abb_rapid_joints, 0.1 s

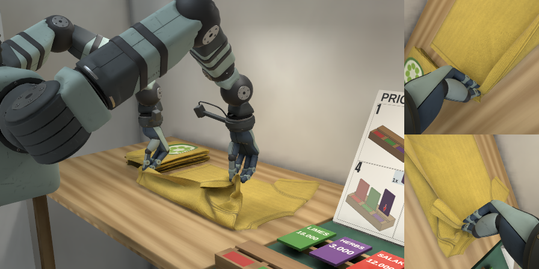R joints 121 8 40 81 43 -30 -30, 532 -99 82, -46 -14 -88, 84 26 -48, 0, tips 13 31 105, 18 41 105, 3 39 105, -10 38 102. L joints 118 24 40 85 53 -27 -33, 500 215 47, -60 2 -80, -80 2 60, 0, tips 11 -33 104, 18 -42 106, 4 -42 105, -10 -38 103. Torso joints 674. Base. Camera -234 -986 465, 59 77 -23, 78 -62 -5
T_ROB_R: MoveAbsJ [121.5,7.7,39.6,81.2,43.0,-30.3,-30.5], vmax, fine, tool0;
T_ROB_R: g_MoveTo 0.0;
T_ROB_R: Set_thumb [13.2,30.6,104.5];
T_ROB_R: Set_index [18.3,41.2,105.2];
T_ROB_R: Set_middle [3.4,38.9,104.7];
T_ROB_R: Set_ring [-10.5,38.2,102.0];
T_ROB_L: MoveAbsJ [117.5,24.0,39.6,84.9,53.2,-27.5,-32.9], vmax, fine, tool0;
T_ROB_L: g_MoveTo 0.0;
T_ROB_L: Set_thumb [11.4,-32.7,104.5];
T_ROB_L: Set_index [18.0,-42.2,105.5];
T_ROB_L: Set_middle [3.5,-41.9,105.2];
T_ROB_L: Set_ring [-10.5,-38.3,102.5];
Set_torso [674.0];
Set_base [0.0,0.0,0.0];

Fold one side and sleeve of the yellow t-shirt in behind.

T_ROB_R: MoveAbsJ [118.3,4.2,36.9,74.0,42.3,-35.5,-35.1], vmax, fine, tool0;
T_ROB_R: Set_thumb [18.1,68.9,81.6];
T_ROB_R: Set_index [14.4,17.8,92.1];
T_ROB_R: Set_middle [4.5,28.6,98.5];
T_ROB_R: Set_ring [-10.4,38.5,101.7];
T_ROB_L: MoveAbsJ [115.5,21.1,38.3,79.7,54.1,-32.3,-34.9], vmax, fine, tool0;
T_ROB_L: Set_thumb [18.8,-69.9,81.3];
T_ROB_L: Set_index [15.4,-19.4,92.5];
T_ROB_L: Set_middle [4.3,-30.5,98.4];
T_ROB_L: Set_ring [-10.4,-38.8,102.5];
